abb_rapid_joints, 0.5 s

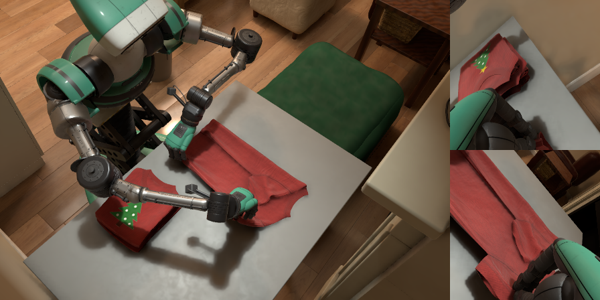R joints 100 29 -72 55 109 -80 -72, 672 -128 853, 12 0 -99, -6 100 -1, 0, tips 14 38 124, 21 49 125, 6 49 125, -13 47 122, -28 49 109. L joints 91 35 -79 123 83 -61 -5, 373 -64 815, 0 -1 -100, 1 100 -1, 0, tips 14 -42 125, 21 -52 126, 3 -48 126, -13 -47 122, -28 -49 110. Torso joints 127. Base. Camera 912 -602 1952, -30 47 -83, 80 60 5
T_ROB_R: MoveAbsJ [100.0,28.9,-72.0,55.0,108.5,-79.7,-72.0], vmax, fine, tool0;
T_ROB_R: g_MoveTo 0.0;
T_ROB_R: Set_thumb [14.4,38.2,124.2];
T_ROB_R: Set_index [21.3,49.4,125.4];
T_ROB_R: Set_middle [5.8,48.6,124.7];
T_ROB_R: Set_ring [-12.9,47.1,121.8];
T_ROB_R: Set_little [-27.8,48.9,109.1];
T_ROB_L: MoveAbsJ [90.7,35.0,-78.8,123.4,82.9,-61.2,-5.0], vmax, fine, tool0;
T_ROB_L: g_MoveTo 0.0;
T_ROB_L: Set_thumb [14.3,-42.0,124.8];
T_ROB_L: Set_index [21.5,-51.7,126.1];
T_ROB_L: Set_middle [3.2,-47.8,125.9];
T_ROB_L: Set_ring [-12.5,-46.6,122.0];
T_ROB_L: Set_little [-27.9,-48.5,109.6];
Set_torso [127.3];
Set_base [0.0,0.0,0.0];

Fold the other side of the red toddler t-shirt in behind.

T_ROB_R: MoveAbsJ [101.2,28.5,-72.0,56.9,107.1,-79.0,-69.2], vmax, fine, tool0;
T_ROB_R: Set_thumb [20.3,74.2,104.8];
T_ROB_R: Set_index [18.6,28.1,114.8];
T_ROB_R: Set_middle [5.0,39.9,120.0];
T_ROB_R: Set_ring [-12.9,47.3,121.8];
T_ROB_R: Set_little [-27.8,48.8,109.1];
T_ROB_L: MoveAbsJ [90.3,36.4,-77.9,124.1,83.9,-60.6,-6.0], vmax, fine, tool0;
T_ROB_L: Set_thumb [20.2,-79.3,103.9];
T_ROB_L: Set_index [18.8,-28.5,115.2];
T_ROB_L: Set_middle [5.5,-36.4,119.5];
T_ROB_L: Set_little [-27.8,-49.3,109.5];
